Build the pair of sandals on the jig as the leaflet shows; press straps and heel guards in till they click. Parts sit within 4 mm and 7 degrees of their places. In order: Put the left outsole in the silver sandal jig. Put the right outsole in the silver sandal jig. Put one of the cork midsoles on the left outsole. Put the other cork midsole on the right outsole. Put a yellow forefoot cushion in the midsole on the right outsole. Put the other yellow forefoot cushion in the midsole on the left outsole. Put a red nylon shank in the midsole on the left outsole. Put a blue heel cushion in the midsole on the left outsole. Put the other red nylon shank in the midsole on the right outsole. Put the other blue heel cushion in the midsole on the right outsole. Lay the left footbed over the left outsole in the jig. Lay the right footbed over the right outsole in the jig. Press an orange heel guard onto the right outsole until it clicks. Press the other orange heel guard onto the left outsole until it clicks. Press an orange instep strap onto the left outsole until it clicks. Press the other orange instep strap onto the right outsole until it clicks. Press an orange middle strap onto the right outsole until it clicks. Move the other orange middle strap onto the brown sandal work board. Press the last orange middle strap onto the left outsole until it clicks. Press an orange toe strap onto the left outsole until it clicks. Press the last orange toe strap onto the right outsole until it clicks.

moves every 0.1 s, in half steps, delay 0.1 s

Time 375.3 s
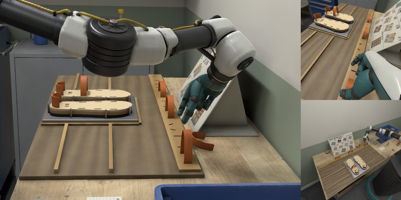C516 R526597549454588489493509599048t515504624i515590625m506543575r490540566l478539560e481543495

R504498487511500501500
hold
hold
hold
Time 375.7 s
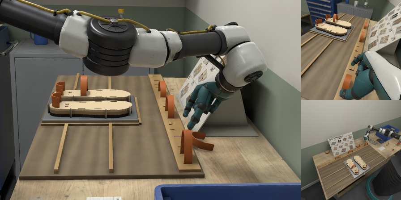C516 R529598545453588498494499600048t515504624i515590626m506543575r490540566l478539560e482543496

R494496499500500500500
hold
hold
R496496498501500494500
R496494500500500487500
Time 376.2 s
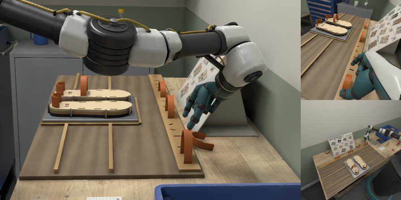C516 R529598545453588498493499600048t515504624i515590626m506543575r490540566l478539560e482543495

R496494500499500484500
R496494500500500487500
R496496500502500492500
hold
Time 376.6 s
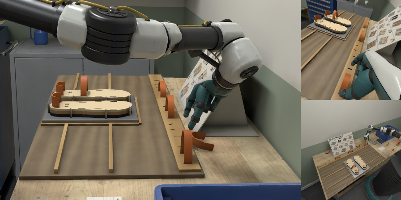C516 R529598545460592498493499600048t515504624i515590626m506543575r490540566l478539560e482537491

hold
hold
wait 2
R493494501
R491494500
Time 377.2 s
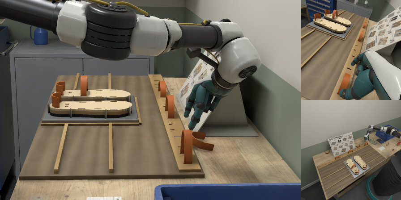C516 R529598545462592498493499600048t515504624i515590626m506543575r490540566l478539560e482535490

hold
R492494498
hold
R494496499
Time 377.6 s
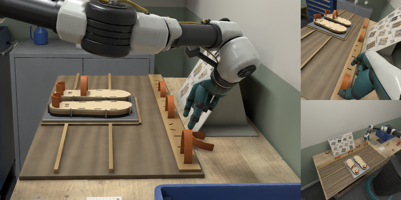C516 R529598545462592498493499600048t515504624i515590626m506543575r490540566l478539560e482534489

hold
R496512498498500499500
R498532499
R497552501498500499500
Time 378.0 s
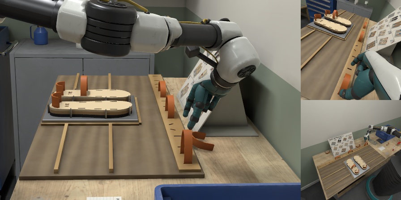C516 R529598545462593498493499600048t515504624i515590626m506543575r490540566l478539560e482534490

R497562501
R496560500
R495552502
R495540502
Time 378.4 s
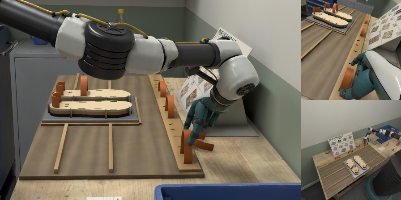C516 R529610545462592498493500600048t515504624i515590626m506543575r490540566l478539560e480546494

R496530500
R496516500
R496504500
hold
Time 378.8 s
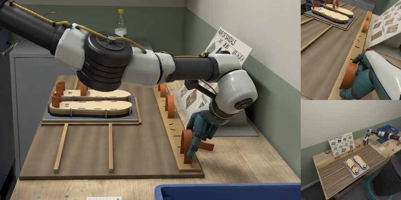C516 R529617545462593497493500600048t515504624i515590626m506543575r490540566l478539560e479552497

Rt499502500i500498500
Rt499512500i500489500
Rt500512500i500489500
Rt500502500i500498500
Rt501507500i501492500m500500498r500500498l501500498
